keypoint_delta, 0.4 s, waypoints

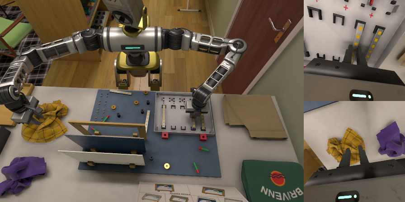R -517 735 346, 1 100 0, -6 0 -100, 24. L 227 883 438, 1 100 0, 100 -1 -5, 14. Base. Camera 1726, 0 86 52, 100 0 0

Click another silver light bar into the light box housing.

R500500500 L500516499485499501513499500 B500500500
